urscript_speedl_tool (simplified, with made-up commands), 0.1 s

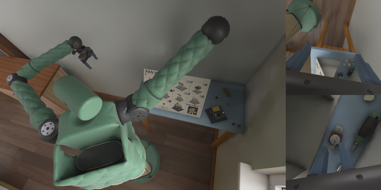R 99 1146 796, -20 98 -7, -32 0 95, 23. L -542 913 826, 19 98 -7, 36 0 93, 90. Base. Camera 1296, -13 87 48, 99 15 0

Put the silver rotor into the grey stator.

right: speedl(in_tool([-0.024, -0.007, 0.088, 0.00, 0.00, 0.00]), a=5)
right: rq_move(202)
left: speedl(in_tool([0.000, 0.000, 0.000, 0.00, 0.00, 0.00]), a=5)
left: rq_move(47)
set_base([0.000, 0.000, 0.00])
